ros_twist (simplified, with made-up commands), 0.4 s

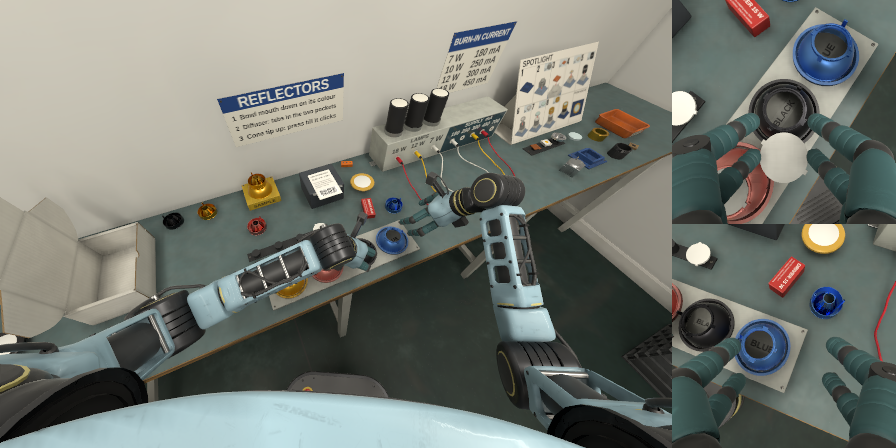R 541 -188 921, 34 40 -85, 76 -65 0, 74, tips 19 -45 131, 19 45 131, -19 45 131, -19 -45 131. L 449 -26 874, 45 -23 -86, -47 -88 -1, 41, tips 19 28 131, 19 -29 131, -19 -29 131, -19 29 131. Base. Camera 126 4 1456, 58 4 -82, 7 -100 0

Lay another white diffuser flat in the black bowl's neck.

right_twist: {linear: {x: 0.000, y: 0.000, z: 0.000}, angular: {x: 0.00, y: 0.00, z: 0.00}}
right_gripper: {position: 0.074}
right_thumb: {thumb_x: 0.000, thumb_y: 0.000, thumb_z: 0.000}
right_index: {index_x: 0.000, index_y: 0.000, index_z: 0.000}
right_middle: {middle_x: 0.000, middle_y: 0.000, middle_z: 0.000}
right_ring: {ring_x: 0.000, ring_y: 0.000, ring_z: 0.000}
left_twist: {linear: {x: 0.043, y: -0.022, z: 0.005}, angular: {x: -0.12, y: -0.23, z: -0.03}}
left_gripper: {position: 0.041}
left_thumb: {thumb_x: 0.000, thumb_y: 0.000, thumb_z: 0.000}
left_index: {index_x: 0.000, index_y: 0.000, index_z: 0.000}
left_middle: {middle_x: 0.000, middle_y: 0.000, middle_z: 0.000}
left_ring: {ring_x: 0.000, ring_y: -0.003, ring_z: 0.000}
cmd_vel: {linear: {x: 0.000, y: 0.000}, angular: {z: 0.000}}
